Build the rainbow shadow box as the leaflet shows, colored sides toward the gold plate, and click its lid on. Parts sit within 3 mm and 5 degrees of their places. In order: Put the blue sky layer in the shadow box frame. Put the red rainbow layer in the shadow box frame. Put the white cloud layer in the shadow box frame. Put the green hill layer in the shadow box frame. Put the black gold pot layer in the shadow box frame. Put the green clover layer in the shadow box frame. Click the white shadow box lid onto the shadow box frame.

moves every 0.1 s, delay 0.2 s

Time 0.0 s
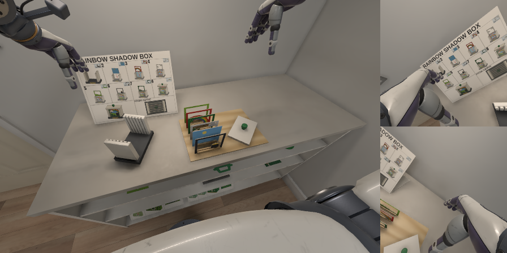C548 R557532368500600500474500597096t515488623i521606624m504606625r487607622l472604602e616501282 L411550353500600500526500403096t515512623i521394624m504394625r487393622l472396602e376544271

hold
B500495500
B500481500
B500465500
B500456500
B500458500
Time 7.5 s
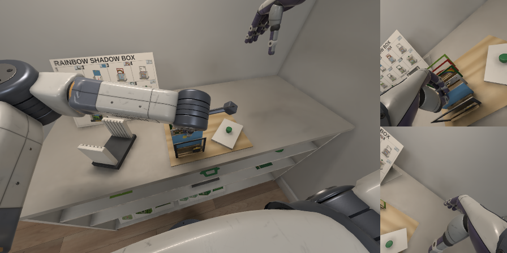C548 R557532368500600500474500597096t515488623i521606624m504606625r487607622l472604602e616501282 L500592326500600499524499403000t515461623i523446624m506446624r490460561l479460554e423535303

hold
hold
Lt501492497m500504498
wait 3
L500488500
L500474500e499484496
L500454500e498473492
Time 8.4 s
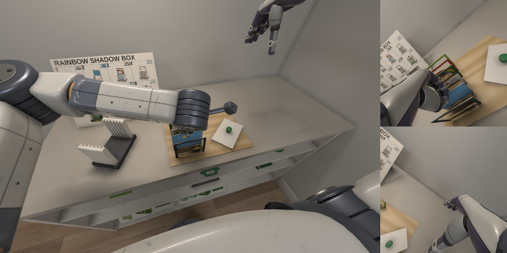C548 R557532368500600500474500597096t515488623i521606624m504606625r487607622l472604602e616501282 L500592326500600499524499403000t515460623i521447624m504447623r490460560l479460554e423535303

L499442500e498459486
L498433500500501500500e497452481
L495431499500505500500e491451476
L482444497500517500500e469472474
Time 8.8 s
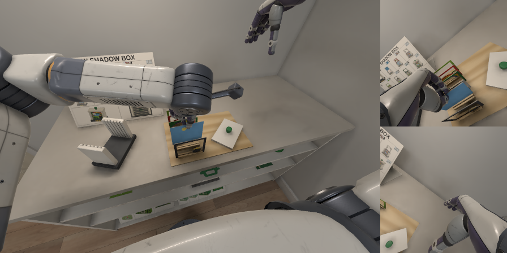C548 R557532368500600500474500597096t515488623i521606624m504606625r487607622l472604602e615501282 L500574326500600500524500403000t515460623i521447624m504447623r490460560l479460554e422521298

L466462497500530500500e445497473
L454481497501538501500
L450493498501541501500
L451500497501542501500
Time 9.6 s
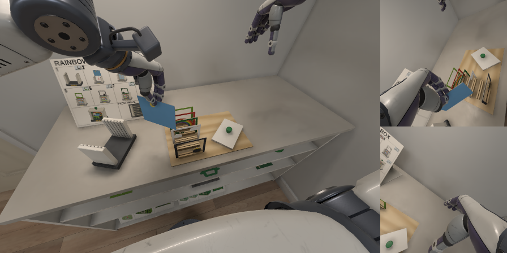C548 R557532368500600500474500597096t515488623i521606624m504606625r487607622l472604602e616501282 L476554325499600502453501412000t515460623i521447624m504447623r490460560l479460554e387529280

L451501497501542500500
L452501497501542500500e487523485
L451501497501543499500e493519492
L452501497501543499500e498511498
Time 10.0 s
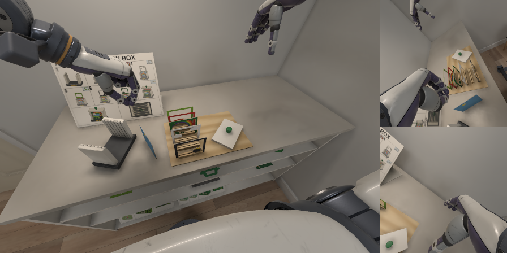C548 R557532368500600500474500597096t515488623i521606624m504606625r487607622l472604602e616501282 L457554323501600504414503449000t515457622i521447624m504449622r490460560l479460554e375543270

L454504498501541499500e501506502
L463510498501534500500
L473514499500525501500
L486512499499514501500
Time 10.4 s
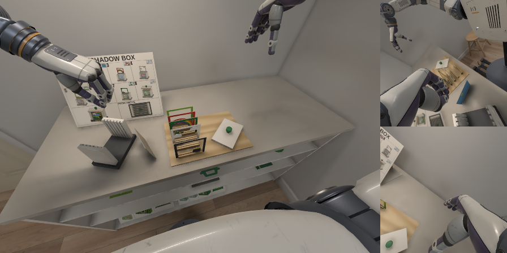C548 R557532368500600500474500597096t515488623i521606624m504606625r487607622l472604602e616501282 L439554322505600505400505502000t515457622i521447624m504449622r490460560l479460554e373548267

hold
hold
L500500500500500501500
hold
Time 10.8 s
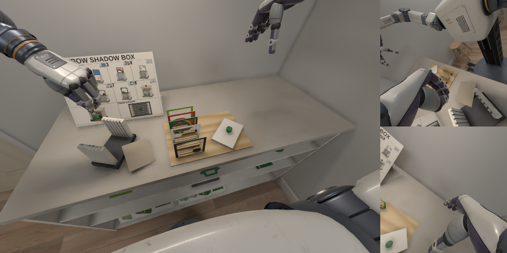C548 R557531368500600500474500597096t515488623i521606624m504606625r487607622l472604602e615501282 L432558322507600503403506525000t515457622i521447624m504449622r490460560l479460554e374550268

L495496499500495501500t500514503i502488502m501486504r500500505l500501503
L488487496499487501500
L478477492499478502500m502488503
L471469489499470502500r500500502l500500502
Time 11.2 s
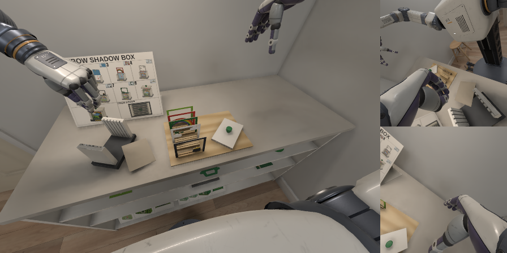C548 R557532368500600500474500597096t515488623i521606624m504606625r487607622l472604602e615501282 L431557322505600503402504521003t515462623i522443624m505444624r490460562l479461556e372549266

L467466487498466502500t500502500
L466464488497464502500m500499500l501500502e487482465
L469467489497467502500
L473471491498472502500l500500501
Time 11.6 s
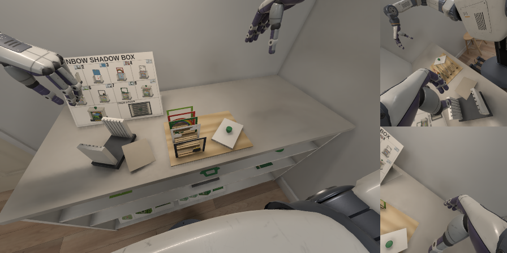C548 R557531368500600500474500597096t515488623i521606624m504606625r487607622l472604602e615501282 L421547319502600503401502488020t515471625i523436626m506436626r490460566l478461558e368545257

L481480493499480501500
hold
L497497500
L500500501
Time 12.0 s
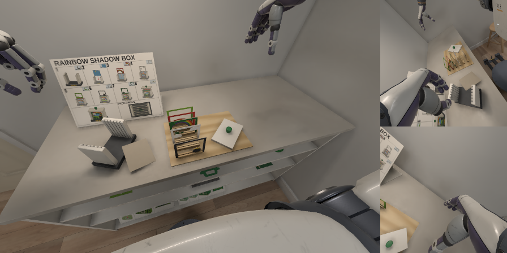C548 R557532368500600500474500597096t515488623i521606624m504606625r487607622l472604602e615501282 L410536315500600500413500451021t515471625i523436626m506435626r490460566l478461559e365540248

hold
hold
Rt500497499i500504498m500502499
Rt500489495i500513494m500508496r500505498l500502499
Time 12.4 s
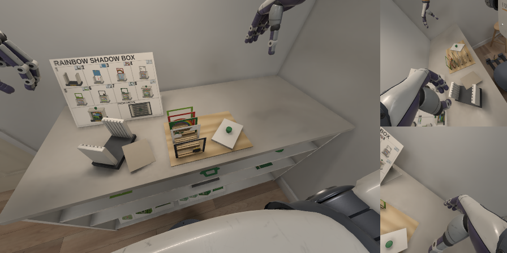C548 R557532368500600500474500597096t515488623i521606624m504606625r487607622l472604602e615501282 L410536315500600500413500450021t515471625i523436626m506435626r490460566l478461559e366540248

Rt500482490i500518490m500513492r500511493l499507495
Rt500480487i500521485m500519486r500520486l498515488
Rt504485488i500515487m500514489r500515488l498517485
Rt500492492m500510492
Rt502497495m500506495r500507494
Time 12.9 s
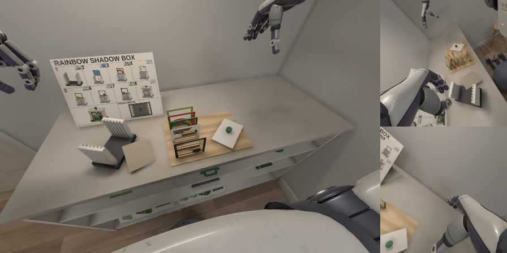C548 R557532368500600500474500597096t515472614i521621617m504619618r487617615l471610598e616501282 L410536315500600500413500450021t515471625i523436626m506435626r490460566l478461559e366540248

Rt498499498l499504495
hold
R502500500
R505501500500502501500
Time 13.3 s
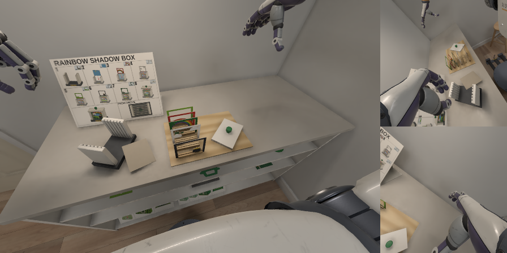C548 R557532368500600500474500597096t517464606i521630607m504630608r487629605l470623586e615501282 L410536315500600500413500450021t515471625i523436626m506435626r490460566l478461559e366540248

R510501499500504502500
R516502499499505504500
R522504498499507505500
R527506498499509507500e516515489
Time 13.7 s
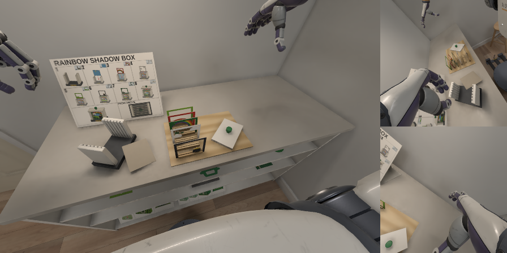C548 R559532368499600500476500597096t515464606i521630607m504631608r487631604l469625583e617502281 L410536315500600500413500450021t515471625i523436626m506435626r490460566l478461559e366540248

R529509497499510508500e518518487
R531512496498511510500e519522487
R532516495497512511500
R531520495496512512500
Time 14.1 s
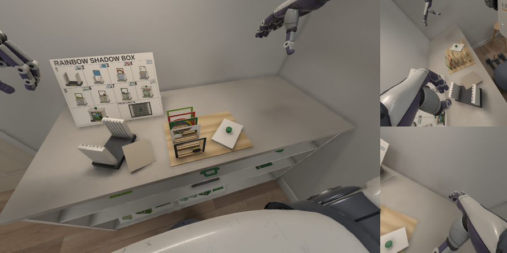C548 R568534367490600500487499599096t515464606i521630607m504631608r487631604l469625583e622508278 L410536315500600500413500450021t515471625i523436626m506435626r490460566l478461559e366540248

R528524496495512513500e520537492
R522529496494511515500e518540494
R515533497494510516500
R505536498493509516500
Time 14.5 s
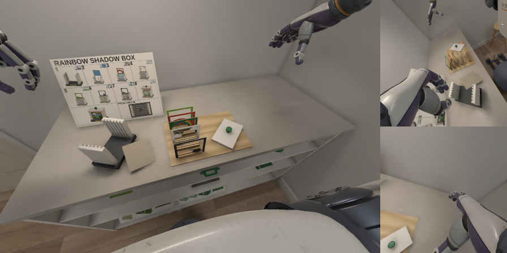C548 R579541365474597498502503600096t515464606i521630607m504631608r487631604l469625583e630520274 L410536315500600500413500450021t515471625i523436626m506435626r490460566l478461559e365540248

R495537500492507516500
R483538502491505516500e504551515
R470536504491503516500e498550520
R458533504491501515500e492548528
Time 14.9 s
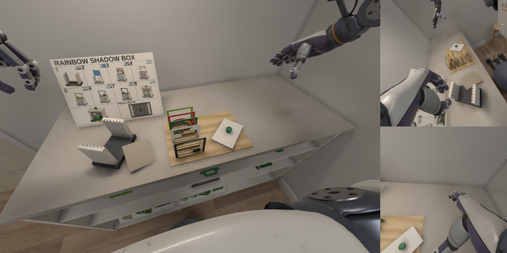C548 R581554364454588494513513598096t515464606i521630607m504631608r487631604l469625583e636540274 L410536315500600500413500450021t515471625i523436626m506435626r490460566l478461559e365540248

R445529503491498514500e485546536
R435521502492495512500e478541542
R424514500493493509500e472536547
R417507496494491507500e465526552
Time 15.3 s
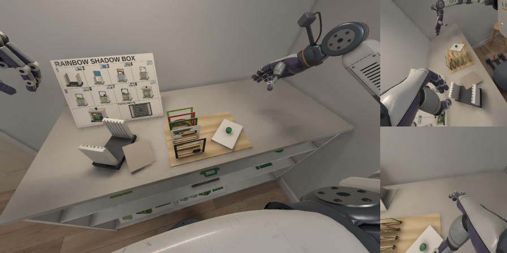C548 R566567365437576485511527596096t515464606i521630607m504631608r487631604l469625583e633559284 L410537315500600500413500450021t515471625i523436626m506435626r490460566l478461559e365540248

R412500490495490504500e460517553
R410494484497489501500e456507553
R410489478499488499500e451497552
R412488471501488496500e449488549
